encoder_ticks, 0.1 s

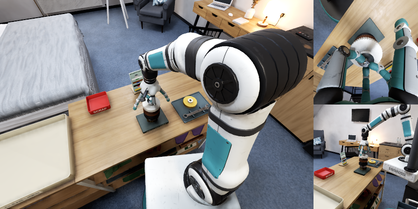R joints -22 10 116 0 54 9, 477 170 234, 0 0 -100, 98 22 0, 15, tips 0 -16 132, 98 -32 140, 9 12 132, -9 13 132, -91 -29 144. Torso joints 724. Base. Head -5 54. Camera 15 182 821, 59 -6 -81, -9 -100 0
1799,2161,3370,2051,2663,2153,15,0,-16,132,98,-32,140,9,12,132,-9,13,132,-91,-29,144,724,0,0,2048,1987,2661

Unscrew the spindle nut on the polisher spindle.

1799,2161,3370,2048,2665,1856,0,0,-9,127,94,-31,143,5,6,128,-6,7,128,-89,-29,145,724,0,0,2048,1989,2661
